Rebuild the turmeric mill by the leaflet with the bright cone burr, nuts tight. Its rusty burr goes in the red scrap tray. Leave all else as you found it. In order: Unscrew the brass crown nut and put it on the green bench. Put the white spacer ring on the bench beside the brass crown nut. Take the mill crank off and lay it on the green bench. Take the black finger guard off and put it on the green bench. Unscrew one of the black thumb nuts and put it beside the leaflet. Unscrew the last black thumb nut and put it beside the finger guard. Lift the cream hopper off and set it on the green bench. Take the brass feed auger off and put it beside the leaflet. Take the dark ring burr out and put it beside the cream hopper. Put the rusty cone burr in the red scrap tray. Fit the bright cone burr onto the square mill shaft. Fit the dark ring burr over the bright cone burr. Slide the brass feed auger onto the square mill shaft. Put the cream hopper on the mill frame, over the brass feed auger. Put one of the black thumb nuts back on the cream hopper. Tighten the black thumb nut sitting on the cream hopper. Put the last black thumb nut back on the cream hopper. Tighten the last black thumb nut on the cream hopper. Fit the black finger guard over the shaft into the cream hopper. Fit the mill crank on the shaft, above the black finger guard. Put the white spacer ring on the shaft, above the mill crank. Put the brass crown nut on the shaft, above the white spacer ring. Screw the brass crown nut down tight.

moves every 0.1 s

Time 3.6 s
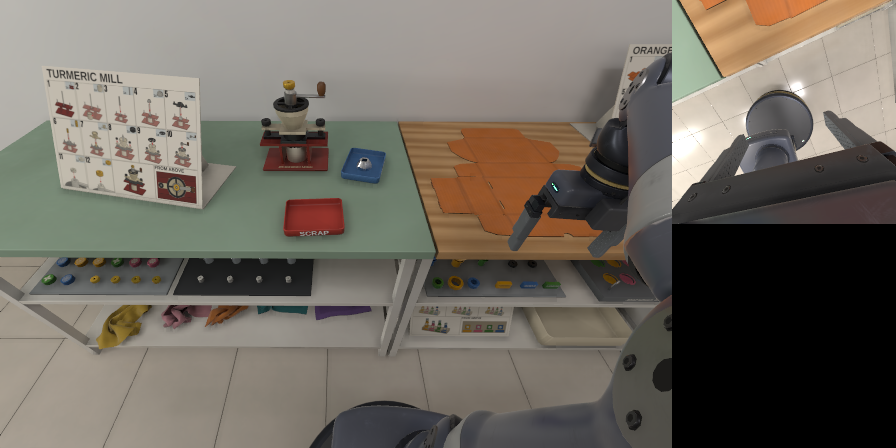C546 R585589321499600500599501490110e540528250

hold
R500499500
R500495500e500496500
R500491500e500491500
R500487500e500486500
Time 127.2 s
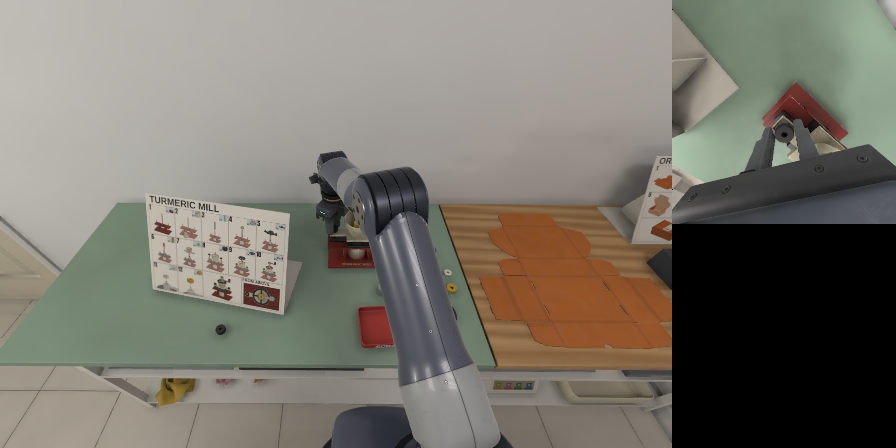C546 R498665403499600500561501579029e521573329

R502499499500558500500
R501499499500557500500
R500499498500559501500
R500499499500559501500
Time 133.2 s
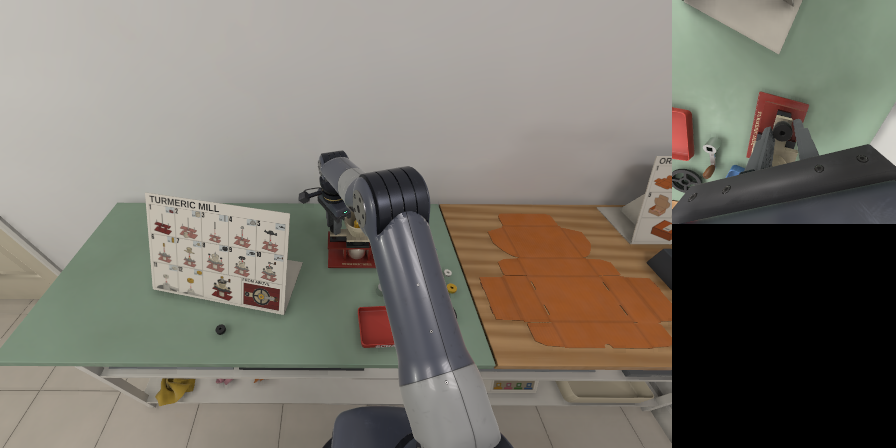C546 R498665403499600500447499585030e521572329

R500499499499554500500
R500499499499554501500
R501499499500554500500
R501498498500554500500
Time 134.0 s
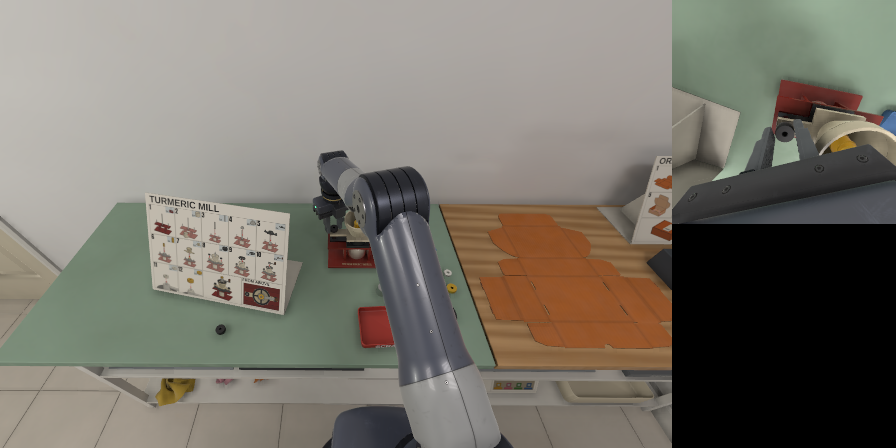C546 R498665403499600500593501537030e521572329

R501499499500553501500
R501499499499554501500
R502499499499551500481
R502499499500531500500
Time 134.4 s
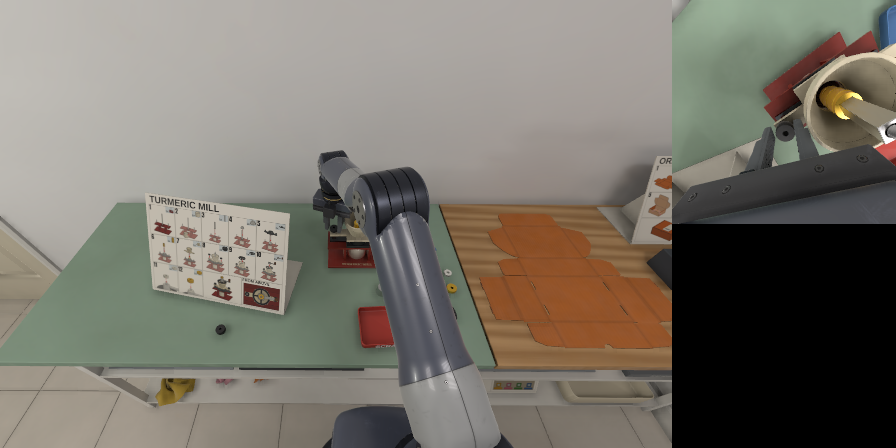C546 R499665403499600500591500459027e521573329

hold
hold
R499498499501496500500
R499498499501477500500
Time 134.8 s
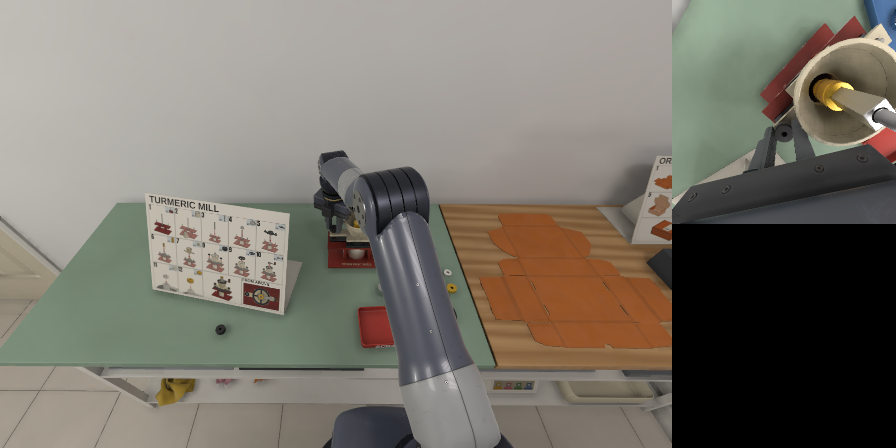C546 R499665403500600500588500453024e521573329

R499498499500457501500
R500498499500447500500
R500498499500445500500
R500498499500446500500
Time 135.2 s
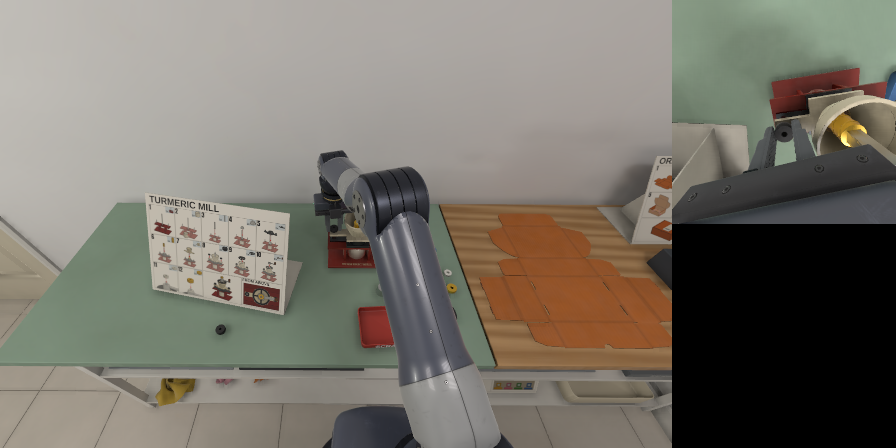C546 R499665403499600500597501524024e521573329

R500498499501447500500
R501497499501446500500
R501497499500446500500
R501497499500447500500
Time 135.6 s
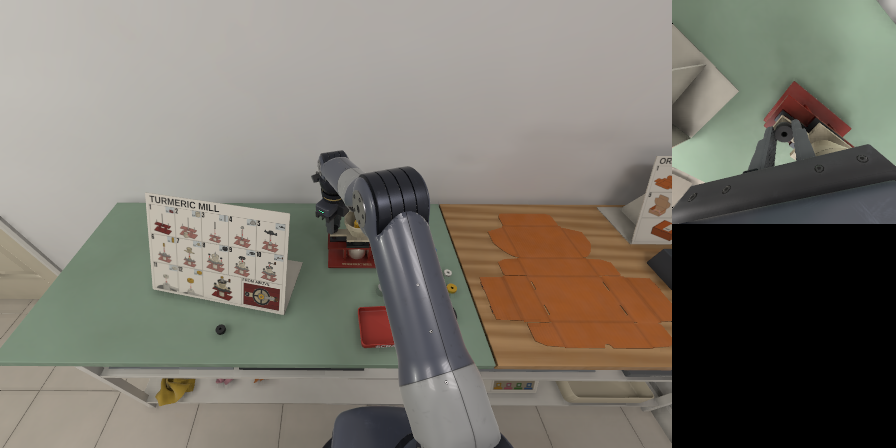C546 R498665403499600500550501587024e521573329

R501497499501446500500
R501497500501445500500
R502497500501446500500
R502497500501447500500
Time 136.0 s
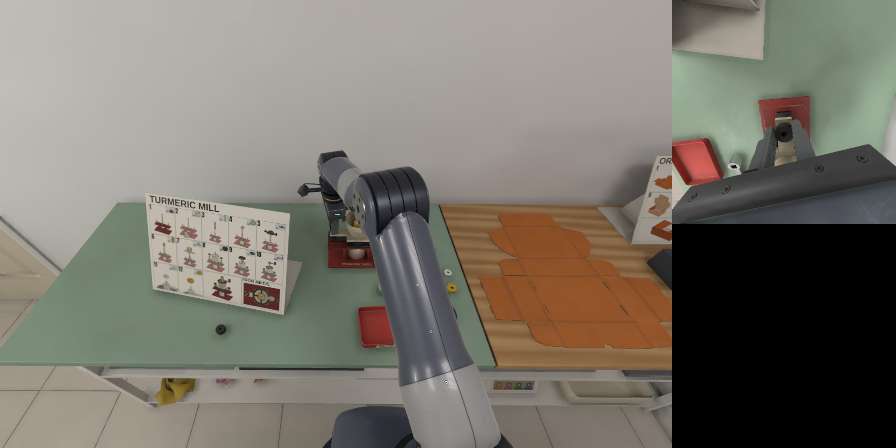C546 R498665402499600499470500595024e521572329

R501496501501446500500
R501496501501446500500
R501496501501446500500
R501496501502446500500
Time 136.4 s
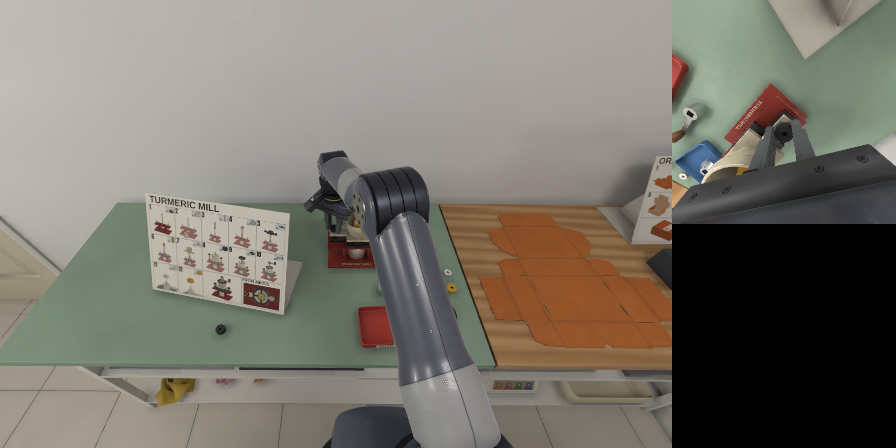C546 R499665402499600499409500542024e521573329

R501496502502450500500
R501497501501468500500
hold
hold
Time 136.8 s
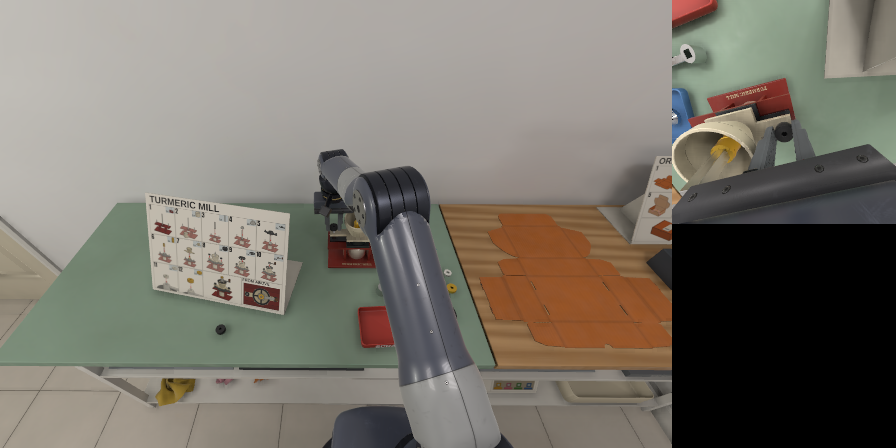C546 R499664403499600500400499495024e521572329

hold
R501493500
R501484499500503500500
R501470493500517500500
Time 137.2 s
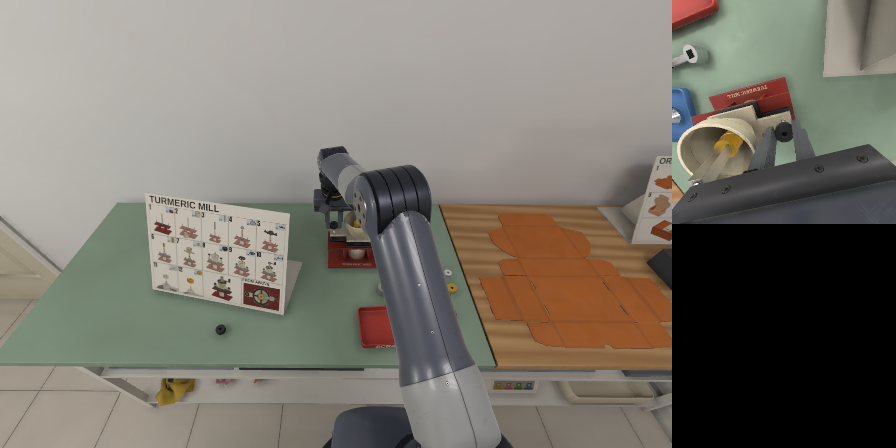C546 R499661403499600500400499497024e521571328

R502461487500532500500
R511464477500544500500
R520474468500551500500
R527487462500553501500
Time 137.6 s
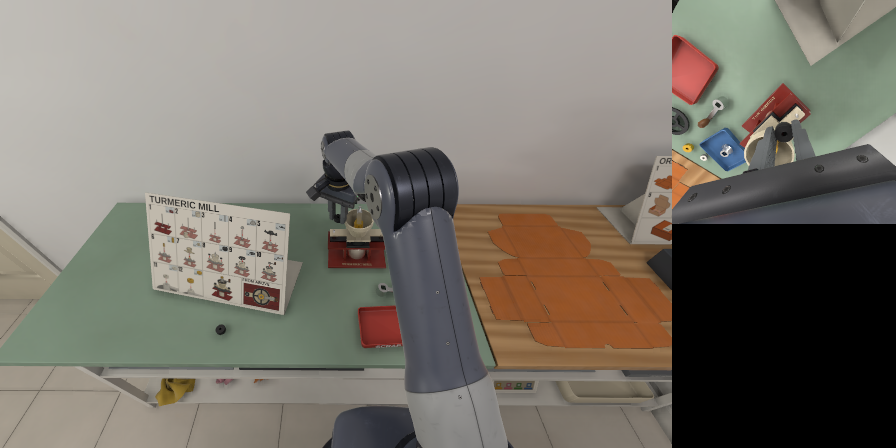C546 R503647394499600501418499557024e525557318

R530498461499554501500
R533507461499555500500
R533512461499554500500
R532516462499554500500
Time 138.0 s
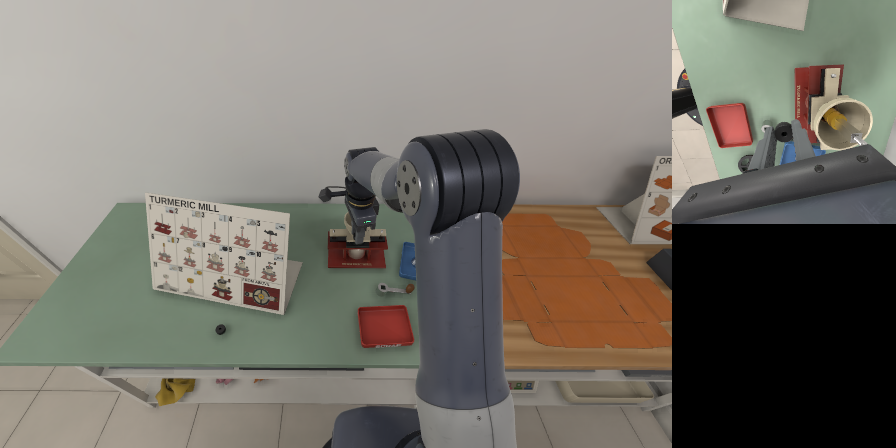C546 R517649377499600501486499599024e532546307

R532517464499554500500
R532520465500555500500
R532521465500555500500
R531522466500554500500
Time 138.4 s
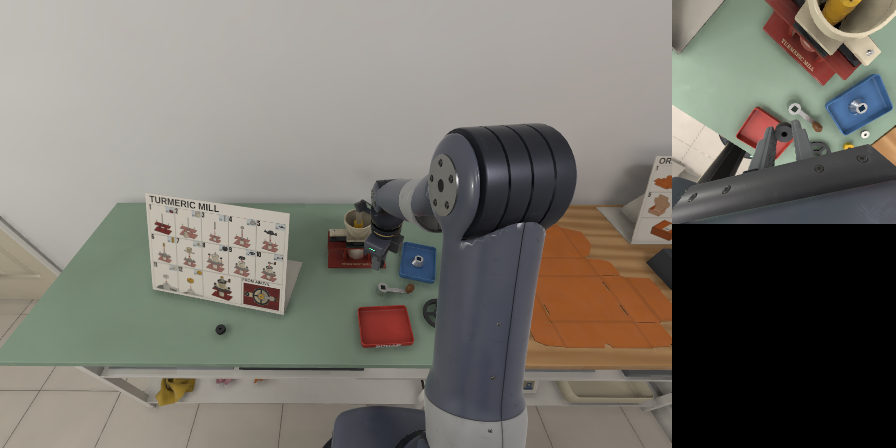C546 R530658362499600501564500577024e537541301

R530523467500554500500
R530525468499554500500
R530526468499554500500
R530527468500554500500
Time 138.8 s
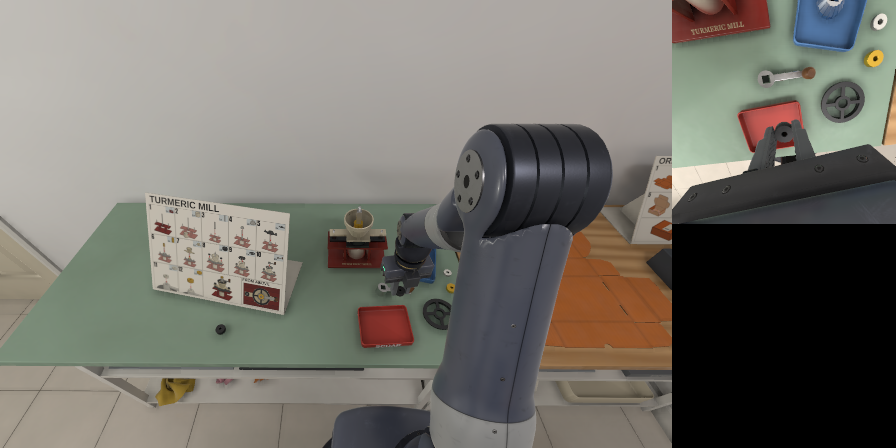C546 R544669348500600500600500505024e543541301

R529527469501554500500
R528529470500554500500
R527530471500552500500
R524531475500541500500
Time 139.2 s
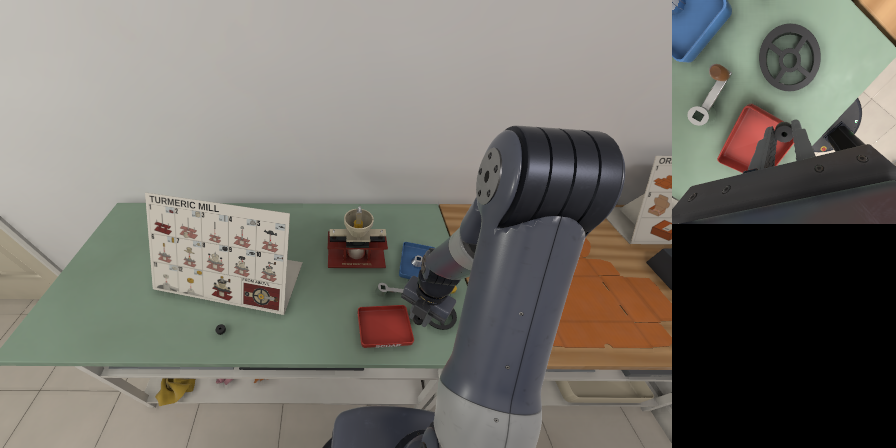C546 R556682335500600500572501431024e551545306

R519530480500527500500
R510525489500513500500
R503520496
R501512499
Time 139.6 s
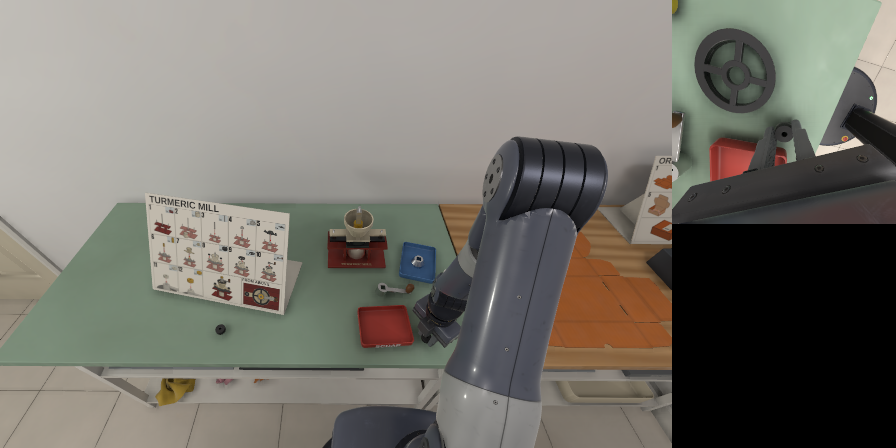C546 R561694329499600500552500415024e558553314

R500505500500500500500
hold
hold
hold
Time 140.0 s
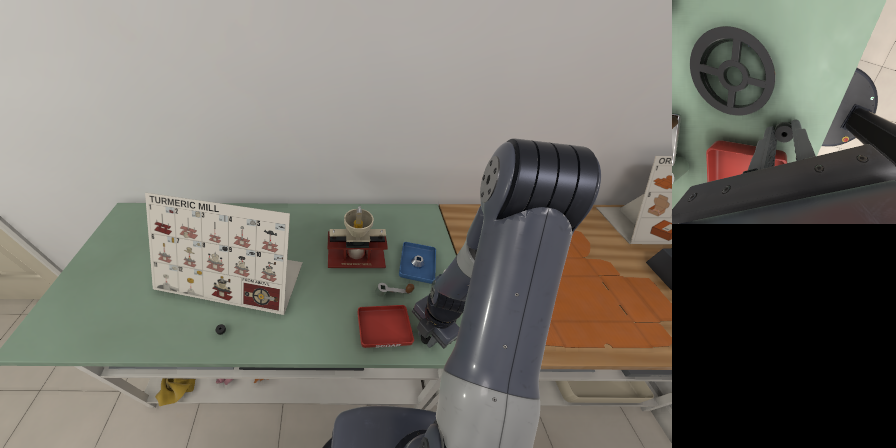C546 R561695330500600500552500415024e558553315

R500501500500500500510
R500501500500500500506
hold
hold
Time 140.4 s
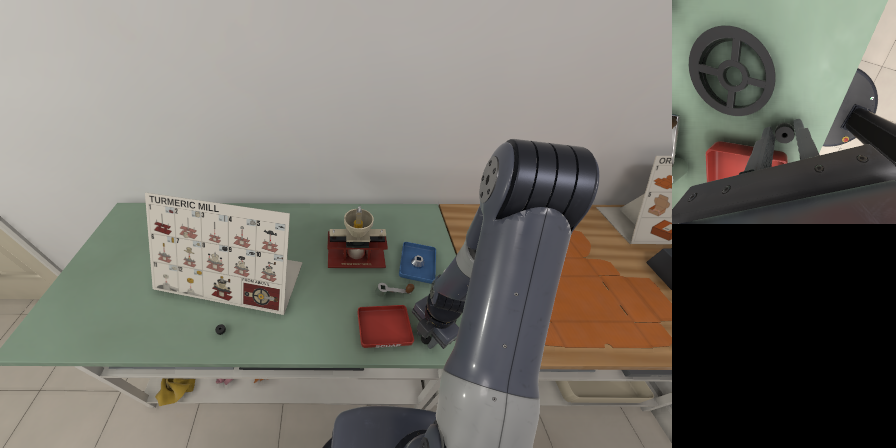C546 R561695330500600500552500414030e558554315

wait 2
R501499499
R501497499
R500490499
R499481501500499500500
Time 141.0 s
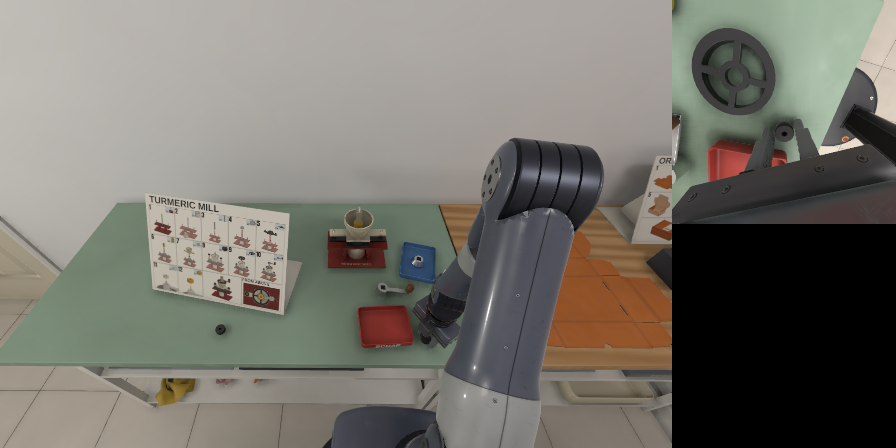C546 R561693329500600500552500414030e557552313

R494471509500495500500
R489464519500491500500
R483461529500486500500
R479463536500484500540
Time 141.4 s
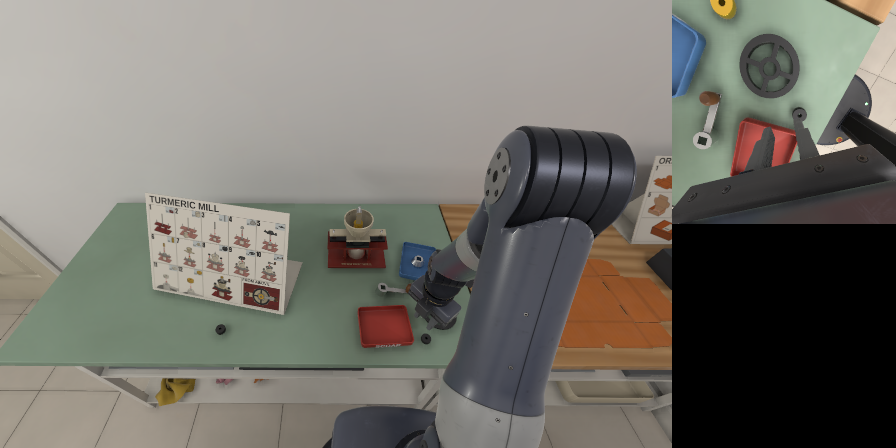C546 R557679337500600500563500422030e551543303

R476466540500483500540
R476468540500482500540
R476470541500482501540
R475470542500482501540
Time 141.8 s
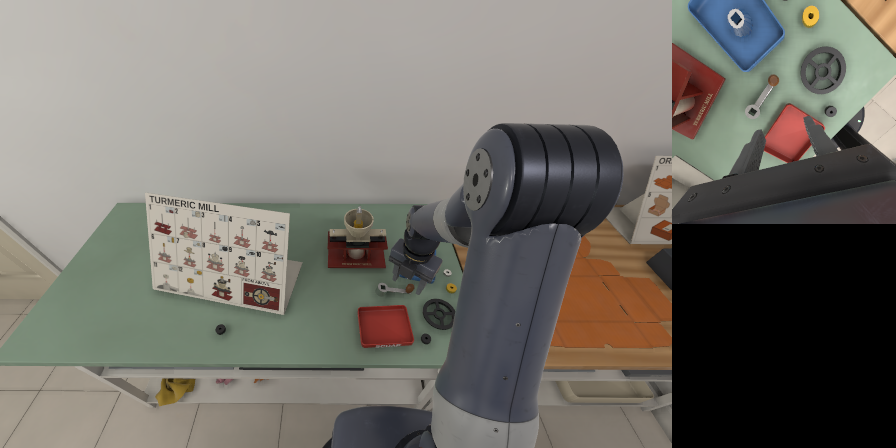C546 R546664356500600500581500442061e544541301

R475472542500483500540
R475473543500483500539
R475474543500482501500
R475474543501482501500
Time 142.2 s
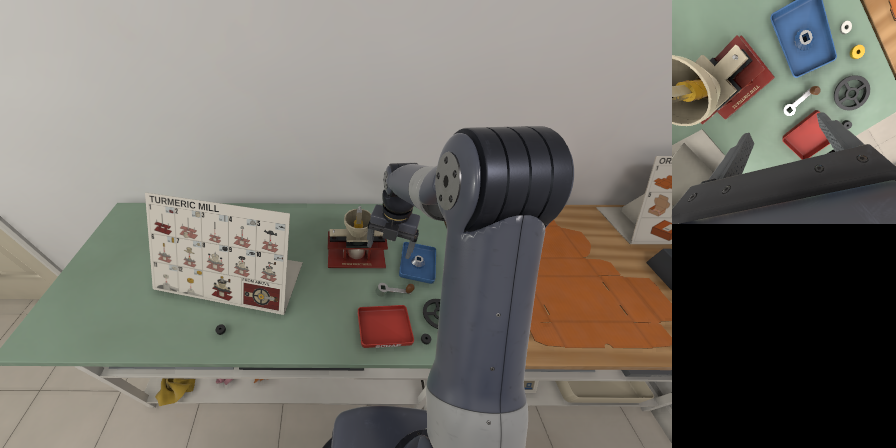C546 R535652374499600499594500466097e539545306

R474474544501482500500
R475477542500483500500
R475478542500484500500
R477481539501486501500
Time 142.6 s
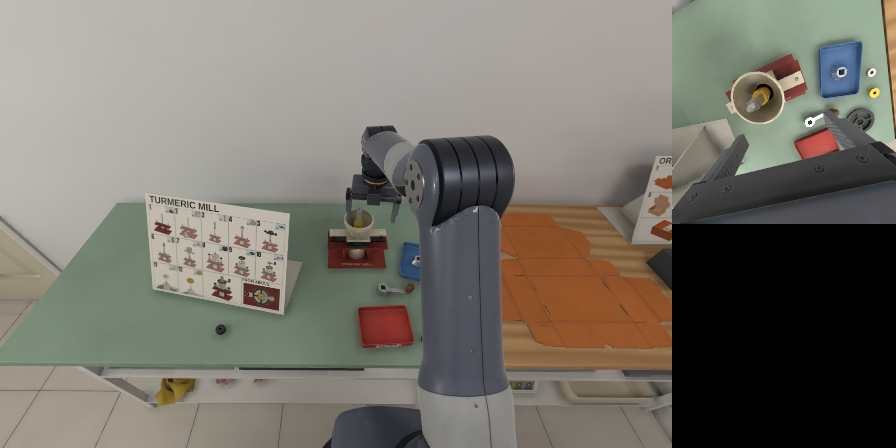C546 R523641394500600499600500492109e534553316

R484488529501492501500
R490494517
R496497507
hold
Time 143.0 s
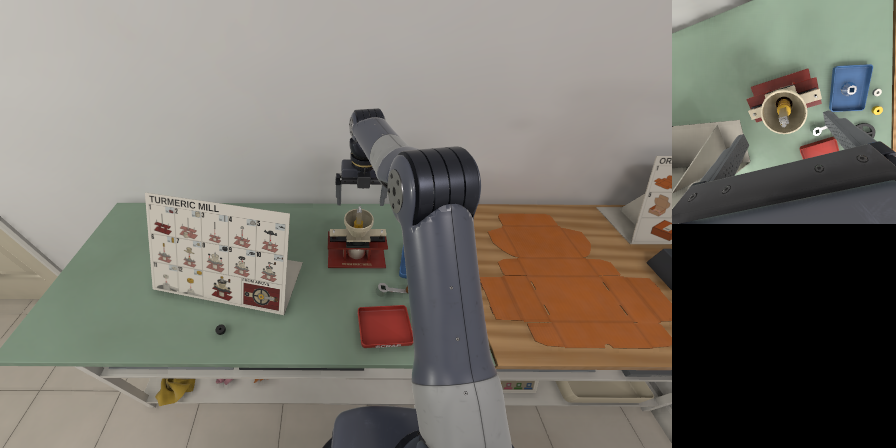C546 R517638402499600500600501499109e531560322

hold
hold
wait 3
R500509498500499500500
R500521498500498499500
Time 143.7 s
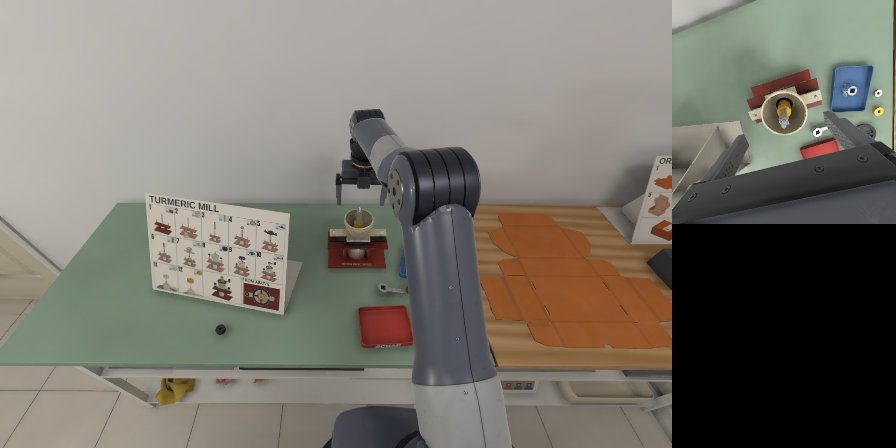C546 R517639403499600500600501499109e531560322

R500535498
R500542498500499500500
R501535498
R501521499
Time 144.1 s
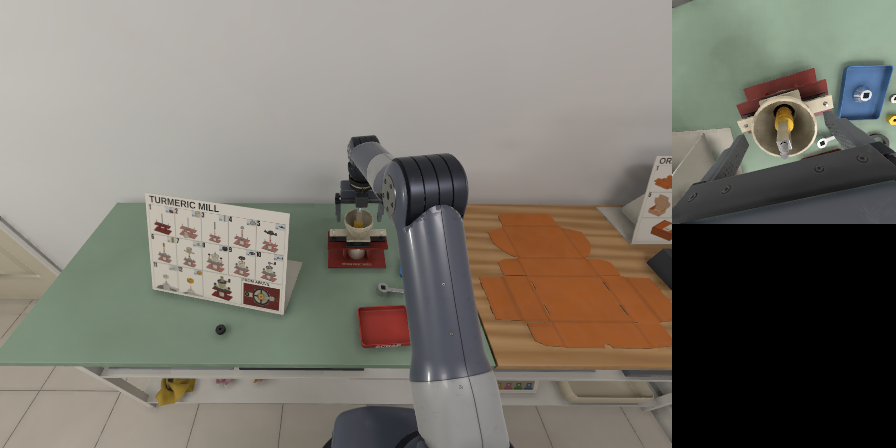C546 R517656402500600500600500501109e531565326

R501509499
hold
R500499499
R500499499500500500464
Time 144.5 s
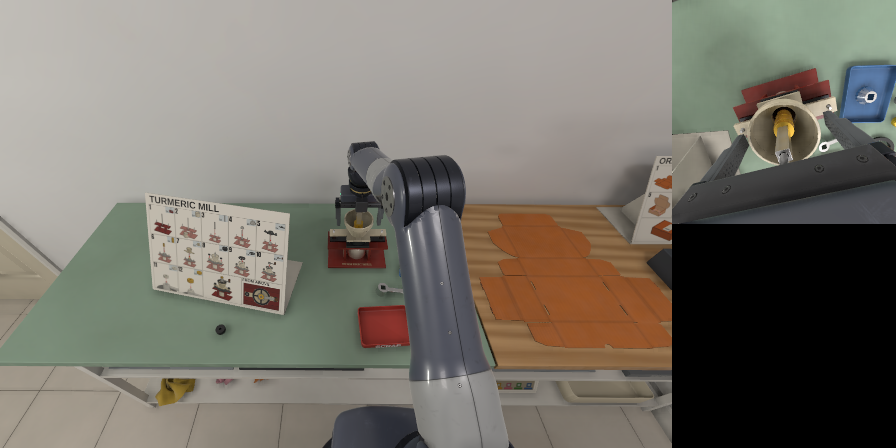C546 R517658402499600500600501501109e530566326

hold
hold
hold
hold
